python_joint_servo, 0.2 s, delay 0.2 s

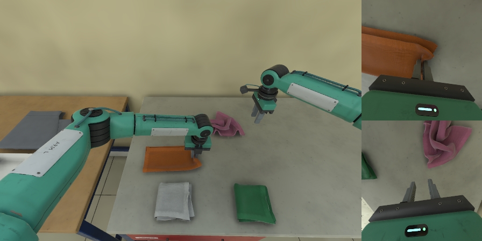R joints 79 50 -84 86 83 -87 -54, 652 -342 967, 0 -1 -100, 100 1 0, 34. L joints 73 4 -101 78 74 -80 79, 550 -66 817, 0 9 -100, 3 -100 -9, 6. Torso joints 690. Base. Head 0 46. Camera 137 -2 1482, 69 0 -72, 0 -100 0
right.servo_j([1.382, 0.868, -1.473, 1.506, 1.446, -1.521, -0.949])
right.gripper.move(0.034)
left.servo_j([1.266, 0.077, -1.756, 1.367, 1.287, -1.397, 1.384])
left.gripper.move(0.006)
torso.move(0.690)
base.move(0.000, 0.000, 0.000)
head.move(-0.002, 0.799)

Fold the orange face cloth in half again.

left.servo_j([1.275, 0.088, -1.749, 1.385, 1.293, -1.409, 1.387])
left.gripper.move(0.004)
